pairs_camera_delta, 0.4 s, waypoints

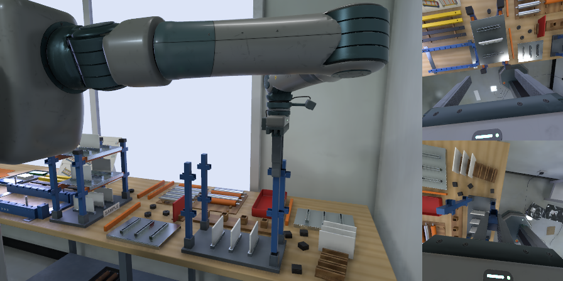R 193 91 833, 1 99 16, -36 16 -92, 22. L -593 -159 1150, 0 99 16, 94 5 -35, 128. Base. Camera 1342, 0 -99 -17

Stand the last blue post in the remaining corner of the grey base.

R: position x=+1 y=+11 z=+2 grip=-22 | L: position x=+0 y=+0 z=+0 rotation rx=-0.1 ry=+0.0 rz=+0.0 | base forward=+0 left=+0 turn_left=+0.0
